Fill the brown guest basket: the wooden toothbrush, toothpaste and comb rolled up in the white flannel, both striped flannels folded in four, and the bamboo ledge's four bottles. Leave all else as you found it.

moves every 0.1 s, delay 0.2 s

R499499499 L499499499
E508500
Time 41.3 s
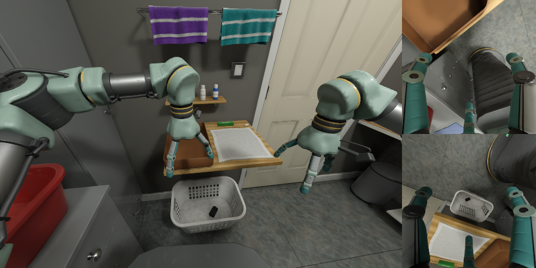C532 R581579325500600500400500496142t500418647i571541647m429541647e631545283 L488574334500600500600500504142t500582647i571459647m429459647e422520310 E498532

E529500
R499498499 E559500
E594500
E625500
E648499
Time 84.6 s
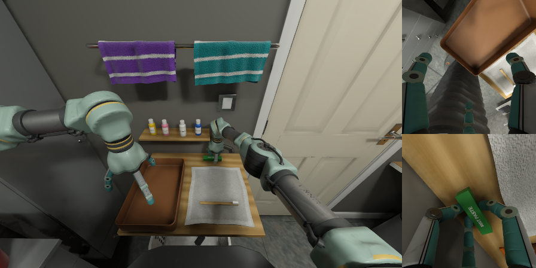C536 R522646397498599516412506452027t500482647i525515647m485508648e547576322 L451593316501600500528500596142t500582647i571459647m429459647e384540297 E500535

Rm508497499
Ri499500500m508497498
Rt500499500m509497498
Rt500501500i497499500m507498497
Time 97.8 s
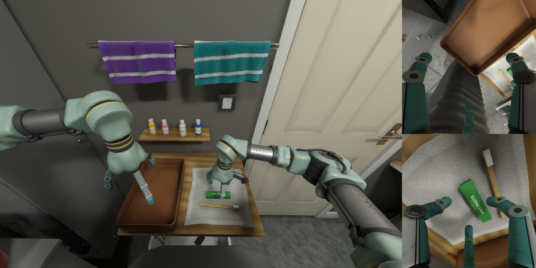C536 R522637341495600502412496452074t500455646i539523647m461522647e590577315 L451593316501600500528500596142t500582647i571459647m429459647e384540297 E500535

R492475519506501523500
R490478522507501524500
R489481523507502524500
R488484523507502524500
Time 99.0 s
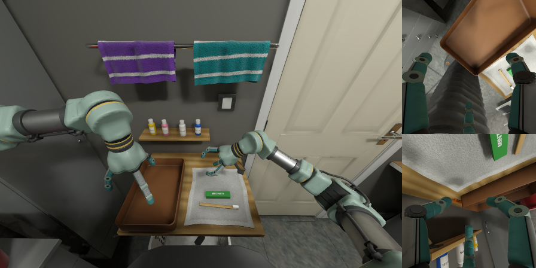C536 R510621360431569520432447450074t500455646i539523647m461523647e601595302 L451593316501600500528500596142t500582647i571459647m429459647e383540297 E500535

R484497516504501521500
R486498513503500518500
R489499510503500514500
R493499506
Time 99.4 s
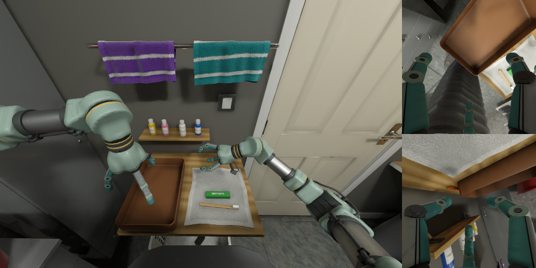C536 R504619366416550523446434447074t500455646i539523647m461523647e597605299 L451593316501600500528500596142t500582647i571459647m429459647e383540297 E500535

hold
R498498500501501502500
hold
hold
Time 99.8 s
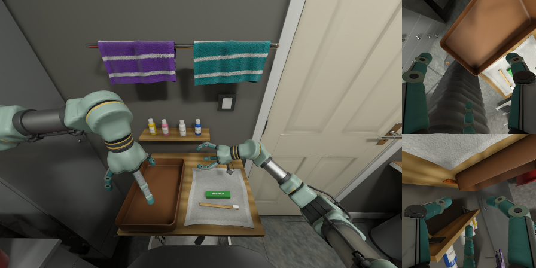C536 R502619368412542523453430446074t500455646i539523647m461523647e593610298 L451593316501600500528500596142t500582647i571459647m429459647e383540297 E500535

R501498499500500500500
hold
hold
Rt500488500i492495499m508495500
R500499498t500487501i491494502m508495503
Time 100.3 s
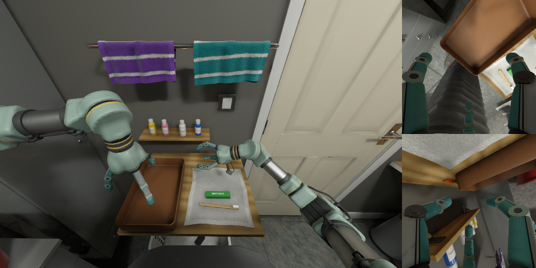C536 R502619368412541524453430446074t500455646i539523647m461523647e593610298 L451593316501600500528500596142t500582647i571459647m429459647e383540297 E500535

Rt500483500i492495503m508496503
Rt500486500i492495503m509495503
Rt500488499i489494500m511494500
Rt500490500i487493499m513493499
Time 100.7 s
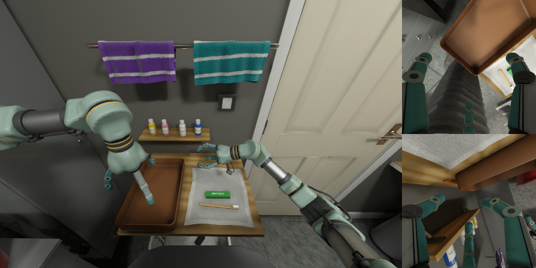C536 R502619368412541524453430446073t500439647i531518649m468518649e593610298 L451593316501600500528500596142t500582647i571459647m429459647e383540297 E500535

Rt500491500i486492498m514492498
Rt500492499i487493497m513492497
Rt500491499
Rt500491498
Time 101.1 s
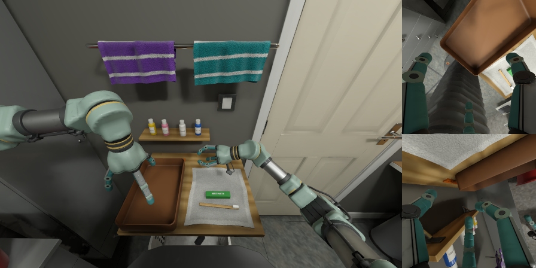C536 R502619368412541524453430446060t500425647i517510649m483510649e593610298 L451593316501600500528500596142t500582647i571459647m429459647e383540297 E500535

Rt500492498
Rt500491497
Rt500492497m501500500
Rt500492497
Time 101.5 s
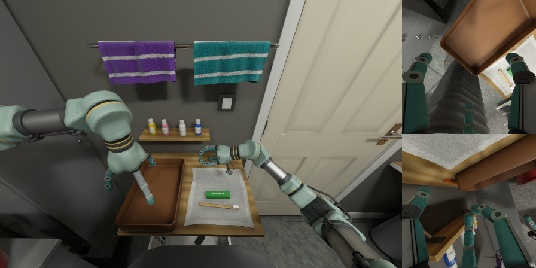C536 R502619368412541524453430446057t500415644i510506647m489506647e593610298 L451593316501600500528500596142t500582647i571459647m429459647e383540297 E500535

R499499499t500492496
R495500501
R488501504
R478503508
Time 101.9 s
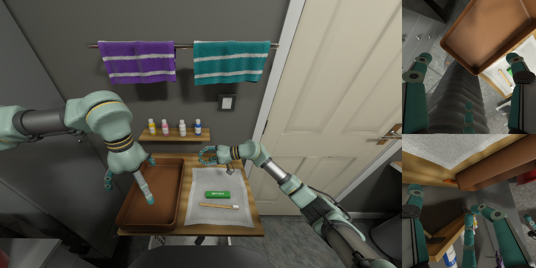C536 R502619368412541524453430446064t500404640i510506647m490506647e593610298 L451593316501600500528500596142t500582647i571459647m429459647e383540297 E500535

R470505512
R464506513
R462507514
R462507514
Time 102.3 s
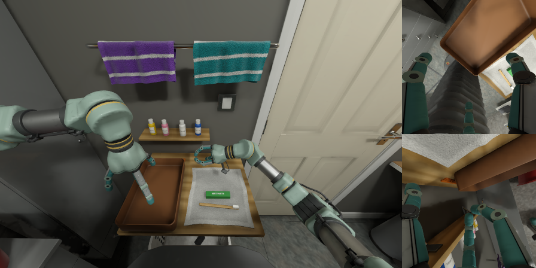C536 R495620371412541524453430446065t500402639i510506646m490506647e588610300 L451593316500600500528500596142t500582647i571459647m429459647e383540297 E500535

R462507514
R465507514
R467506512
R473505510
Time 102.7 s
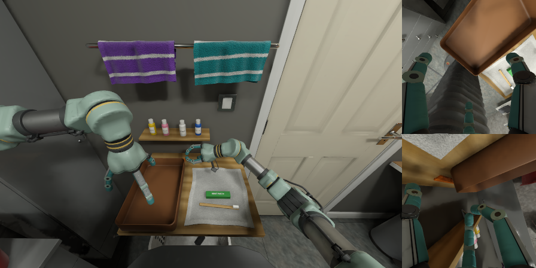C536 R485623375412541523453430446065t500402639i510506646m490506647e578610305 L451593316501600500528500596142t500582647i571459647m429459647e383540297 E500535

R479503507
R488502504
hold
R499499500
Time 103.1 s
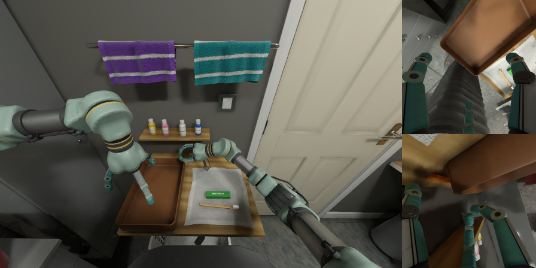C536 R476625379412541524453430446065t500402639i510506646m490506647e568609308 L451593316501600500528500596142t500582647i571459647m429459647e384540297 E500535

hold
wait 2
R487501500500500501500
R475504501500500502500
R467507501501500503500
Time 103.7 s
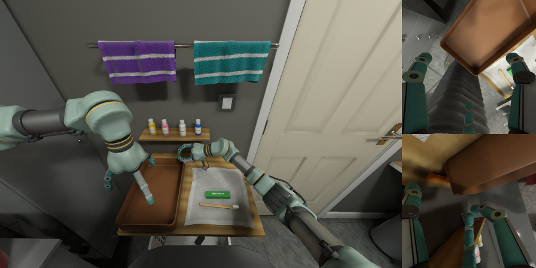C536 R474625380412541524453430446065t500402639i510506646m490506647e566609308 L451593316501600500528500596142t500582647i571459647m429459647e383540297 E500535

R470508501
R479508501501500502500
R488507500
R494507499
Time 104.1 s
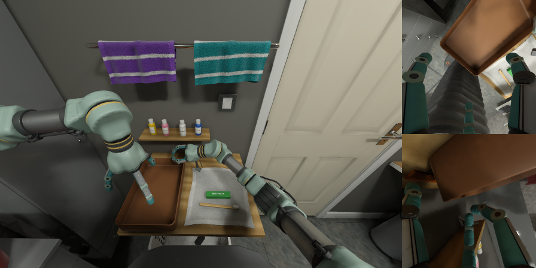C536 R466627381411539524455429446065t500402639i510506646m490506647e559609309 L451593316501600500528500596142t500582647i571459647m429459647e384540297 E500535

R498506498
R500504498
R500503498t500498499
Rt500494496
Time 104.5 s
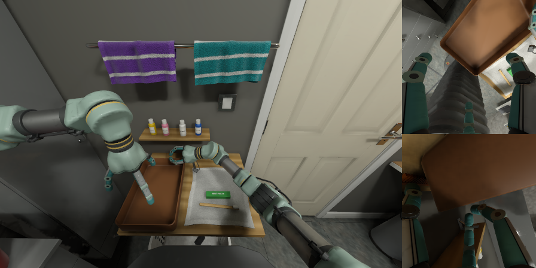C536 R463630381411538524455429445065t500403639i510506646m490506647e555610308 L451593316501600500528500596142t500582647i571459647m429459647e384540297 E500535

hold
Rt500493495
Rt500493495
R503503499t500493495
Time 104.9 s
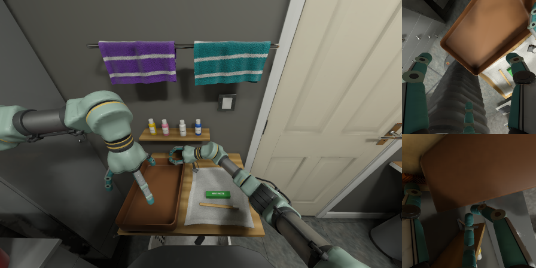C536 R461628377411538524455430444065t500401639i510506646m490506647e554608306 L450591313501600500527500596142t500582647i571459647m429459647e383538294 E500535

R509503499t500493495
R515503499
R521502499t500493494
R524502498t500493494
R526502498t500492493
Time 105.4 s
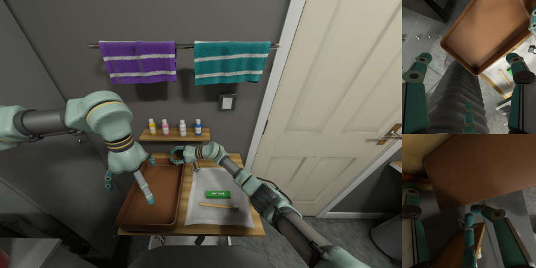C536 R462628378411538524455430444067t500400638i510506646m490506647e555608306 L450591313501600500527500596142t500582647i571459647m429459647e383538294 E500535

R524502497t500492493
R519502498t500496498
Rt500504504
Rt500511508
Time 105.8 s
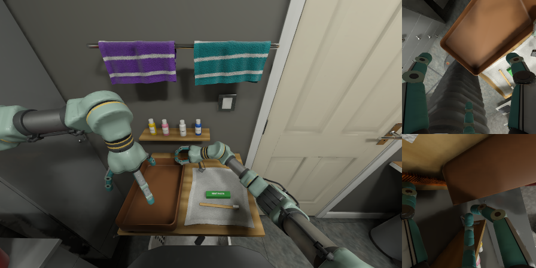C536 R469628377411538524456431443068t500397635i510506646m490506647e560608305 L450591313501600500527500596142t500582647i571459647m429459647e383538294 E500535

Rt500512507
Rt500505503
Rt500494496
Rt500483488
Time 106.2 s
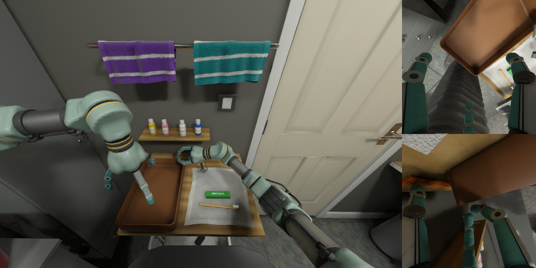C536 R472630381411538524455430445061t500409643i510506646m490506647e563611307 L451593317501600500528500596142t500582647i571459647m429459647e383540297 E500535

R506499498t500478483
R512500498t500479482
R522503498t500484485
R529504497t500490490
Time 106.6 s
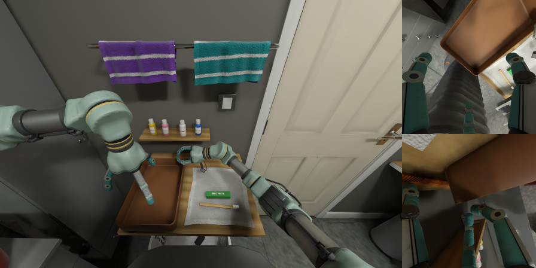C536 R471627377410538524456430444067t500399637i510506646m490506647e562609304 L450591313501600500527500596142t500582647i571459647m429459647e383538293 E500535

R534505496t500498498
R536504494t500508507
R536504492t500512510
R536503491t500512509
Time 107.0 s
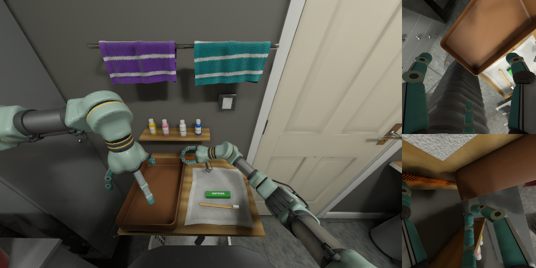C536 R478627377411538524455431443071t500392631i510506646m490506647e567609303 L450591313501600500527500596142t500582647i571459647m429459647e383538294 E500535

R535501490t500516510
R535500491t500509505
R534499492t500498499e521504489
R533498493t500491494
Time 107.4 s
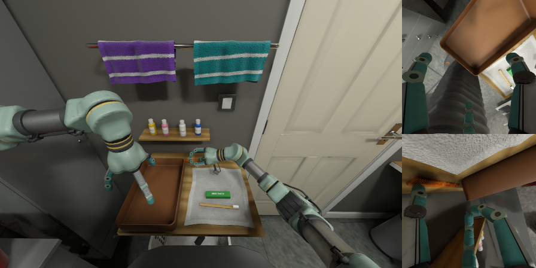C536 R490631378411538524455430445059t500411645i510506646m490506647e577612303 L451593316501600500528500596142t500582647i571459647m429459647e383540297 E500535

R533498495t500491494
R533498496t500496497
R533498497t500498498
R534498498t500498499
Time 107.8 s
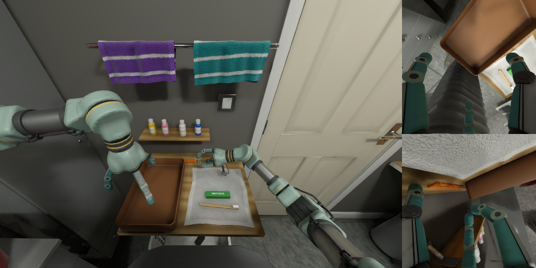C536 R500630376411538524455429445064t500404640i510506646m490506647e584613300 L451593316501600500528500596142t500582647i571459647m429459647e383540297 E500535

R534498498
R534498498
R533498498t500501500
R533499498
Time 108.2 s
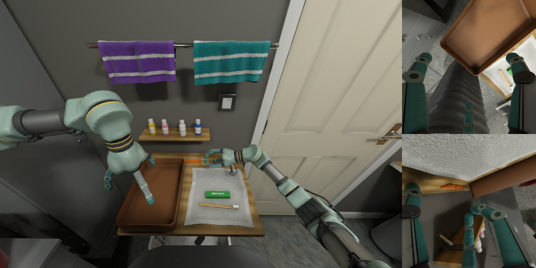C536 R510630376411538524455429445065t500402639i510506646m490506647e590613297 L451593316501600500528500596142t500582647i571459647m429459647e383540297 E500535

R533499498
R533499498
R532498498t500499500
R529498498
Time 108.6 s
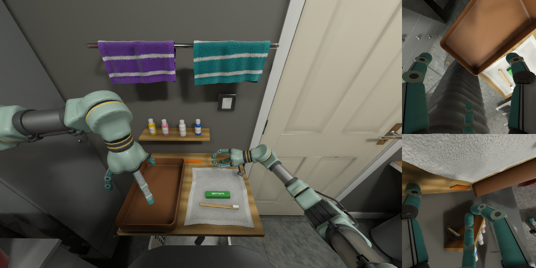C536 R520630376411538524455429445064t500403639i510506646m490506647e595611295 L451593316501600500528500596142t500582647i571459647m429459647e383540297 E500535

R524498498
R518499498
R511499498
hold
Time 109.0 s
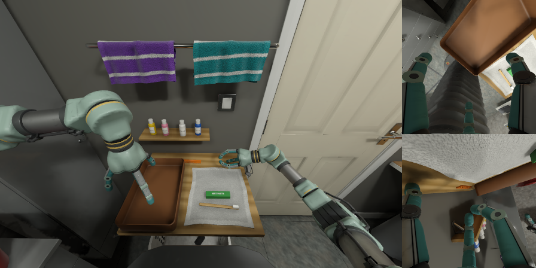C536 R528630375411538524455429445065t500402639i510506646m490506647e600610293 L451593316500600500528500596142t500582647i571459647m429459647e383540297 E500535

hold
hold
R500498499
hold
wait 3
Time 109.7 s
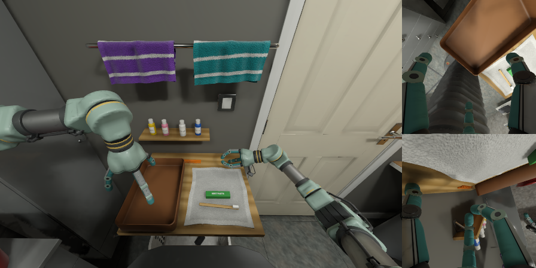C536 R531630375411538524455429445065t500402639i510506646m490506647e601609293 L451593316500600500528500596142t500582647i571459647m429459647e383540297 E500535

R499499499
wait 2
R492494500
R483490500
R469486501
R458486501
R447489502
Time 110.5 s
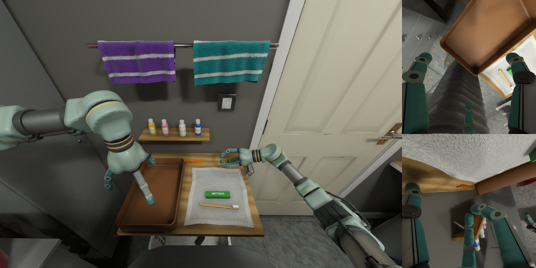C536 R528629376411538524455429445065t500402639i510506646m490506647e600609293 L451593316500600500528500596142t500582647i571459647m429459647e383540297 E500535

R439493501
R434497501
R431498501e455508516
R432498501
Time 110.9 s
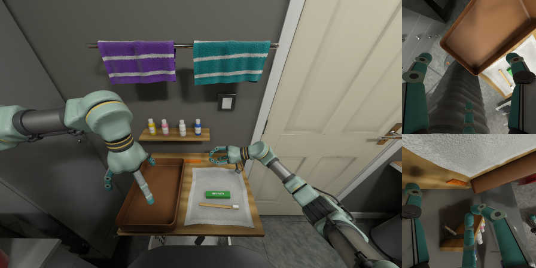C536 R513626377411538524455429445065t500402639i510506646m490506647e594609297 L451593316500600500528500596142t500582647i571459647m429459647e383540297 E500535

R435499501
R443499501
R452500500
R466501500
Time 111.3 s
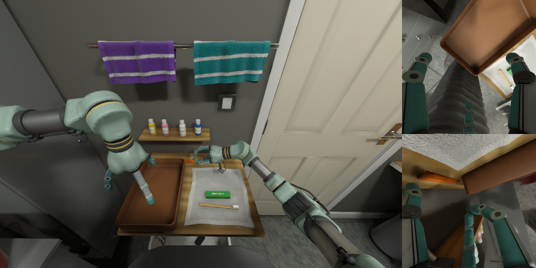C536 R492626378411538524456429445065t500402639i510506646m490506647e581612302 L451593316500600500528500596142t500582647i571459647m429459647e383540297 E500535

R478502499
R488506499
R494509499
R497510498
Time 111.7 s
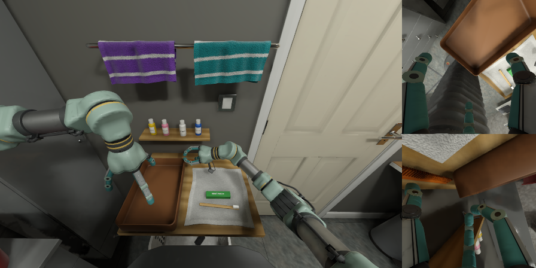C536 R481627378411538524455429445065t500402639i510506646m490506647e573612305 L451593316501600500528500596142t500582647i571459647m429459647e384540297 E500535

R499509499
hold
R501505498t500496497
R501504498t500491494
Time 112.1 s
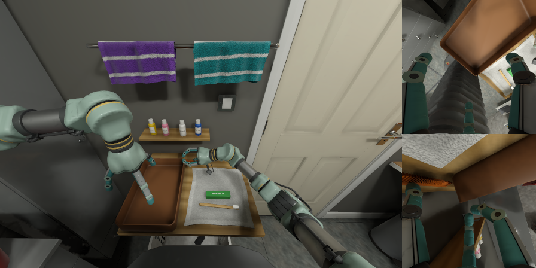C536 R480630378411538524455430445064t500403640i510506646m490506647e570613304 L451593316501600500528500596142t500582647i571459647m429459647e383540297 E500535

Rt500487490
Rt500486489
Rt500486488
Rt500485487
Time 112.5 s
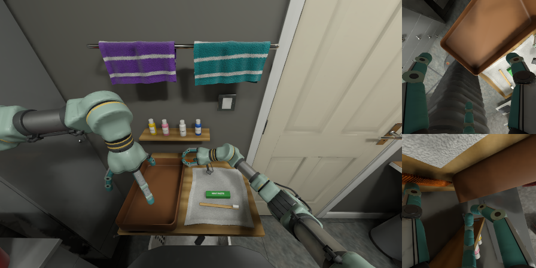C535 R478628375411538524455430444065t500401639i510506646m490506647e569611302 L450591313501600500527500596142t500582647i571459647m429459647e382538294 E500535

Rt500488489
R507506499497501501500t500493494
R510506498t500501500
R516506497t500507506
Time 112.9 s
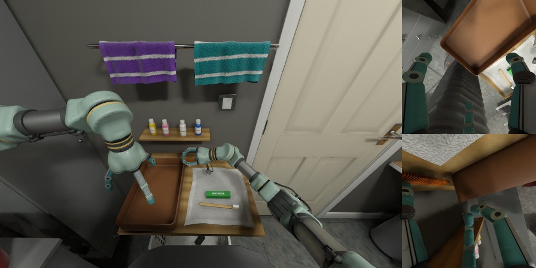C535 R478627375411538524455431443070t500394633i510506646m490506647e569611302 L450591313501600500527500596142t500582647i571459647m429459647e383538294 E500535

R522506497t500512509
R525504496t500513509
R527503496t500512507
R528501496t500499499
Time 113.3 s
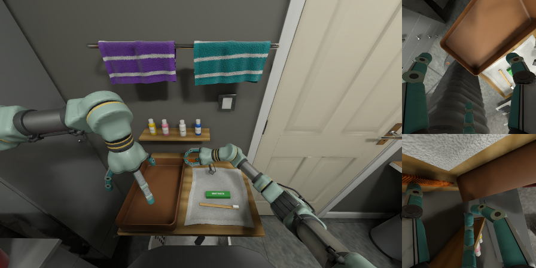C536 R484630378411538525455431444062t500406642i510506646m490506647e573613304 L451593317501600500528500596142t500582647i571459647m429459647e384540298 E500535

R528500496t500483488
R528499497t500479486
R528501497t500475482
R527503497t500479483
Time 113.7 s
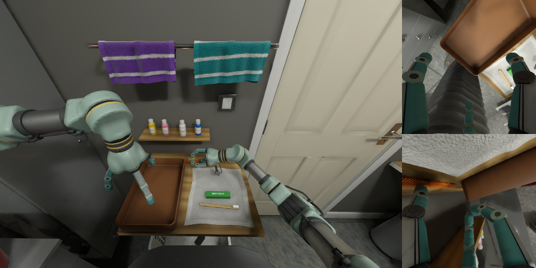C536 R491630377411537525455430445061t500408643i510506646m490506647e578614302 L451593316501600500528500596142t500582647i571459647m429459647e383540298 E500535

R526505497t500482484
R523507498t500487488
R519507498t500494495
R514507498t500505505
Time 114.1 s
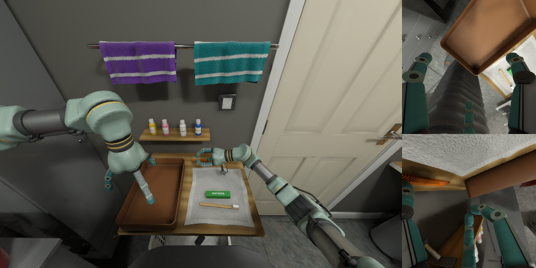C535 R497627374411537524456431443070t500394633i510506646m490506647e582611298 L450591313501600500527500596142t500582647i571459647m429459647e383538294 E500535

Rt500512509
Rt500514509
Rt500515509
Rt500506504
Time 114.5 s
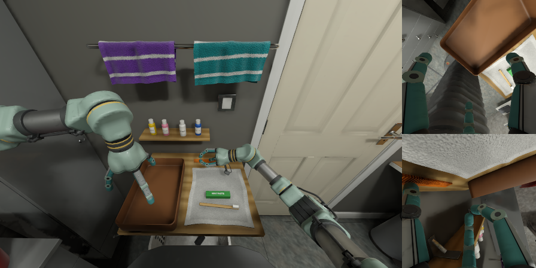C536 R501628374411538525455431443064t500403640i510506646m490506647e585611297 L450591313501600500527500596142t500582647i571459647m429459647e382538294 E500535

Rt500496498
Rt500482489
Rt500481487
R505502499t500481486
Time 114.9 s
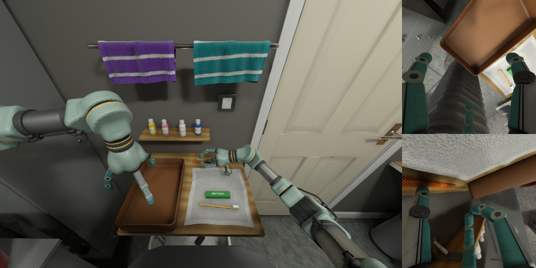C536 R502631377411538525455430445058t500412645i510506646m490506647e586613299 L451593316501600500528500596142t500582647i571459647m429459647e383540298 E500535

R510503499t500481485
R517504499t500480483
R524505499
R529506498t500489490
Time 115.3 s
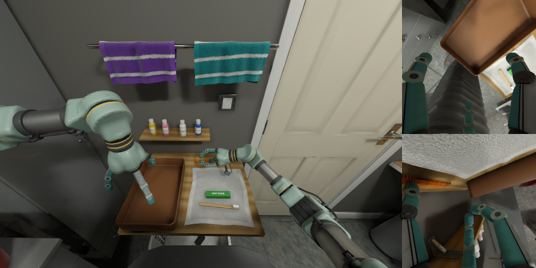C535 R502628374410537524456430443066t500400637i510506646m490506647e585611296 L450591313501600500527500596142t500582647i571459647m429459647e383538294 E500535

R532507498t500498499
R532507498t500508507
R532506498t500512509
R531505498t500516510
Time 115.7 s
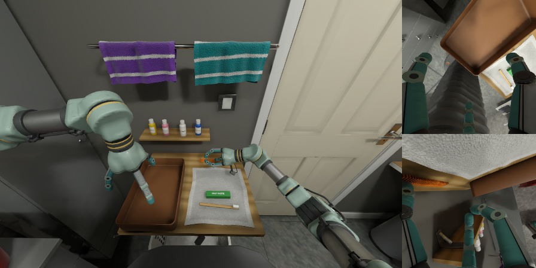C535 R509628374411538524455431443068t500398636i510506646m490506647e589610295 L450591313501600500527500596142t500582647i571459647m429459647e383538294 E500535

R530503498t500507504
R530501498t500493496
R529500498t500481487
R528500498t500480487
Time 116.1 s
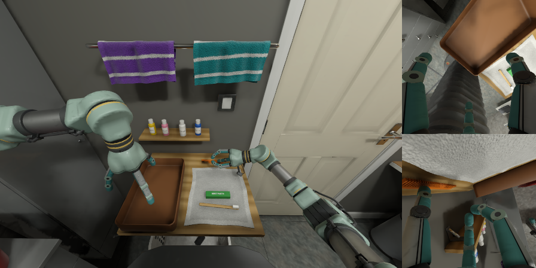C536 R519631377411538524455430445056t500416647i510506646m490506647e595611296 L451593317501600500528500596142t500582647i571459647m429459647e383540297 E500535

R526502498t500478484
R524504499t500477481
R520505499t500479482
R515506499
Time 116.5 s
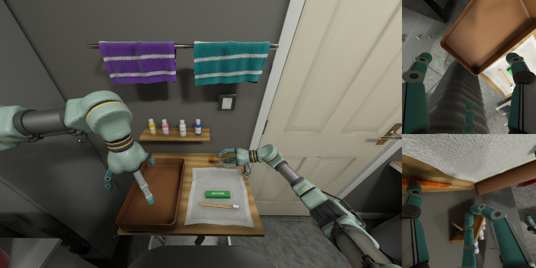C535 R526628373410537524456430443065t500402639i510506646m490506647e598608292 L450591313501600500527500596142t500582647i571459647m429459647e382538294 E500535

Rt500490491
Rt500497498
Rt500506505
Rt500512509
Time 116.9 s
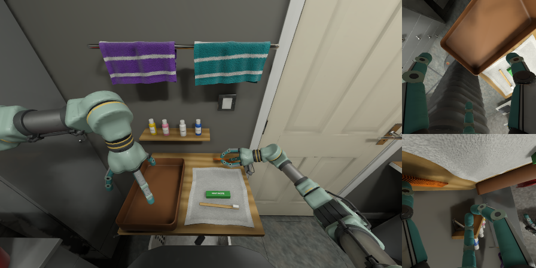C535 R529627374410537524456431442070t500394633i510506646m490506647e600607291 L450591313501600500527500596142t500582647i571459647m429459647e383538294 E500535

Rt500514510
Rt500515509
Rt500506504
Rt500491495
